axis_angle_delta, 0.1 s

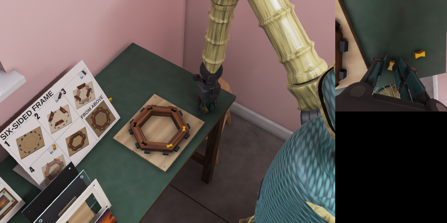R 468 -430 26, 0 0 -100, -73 -68 0, 32. Base. Camera 291 537 1314, 20 -56 -81, -94 -34 0

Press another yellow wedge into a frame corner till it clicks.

position: 0.0 0.1 0.0; gripper: 0.0
base: 0.0 0.0 0.0
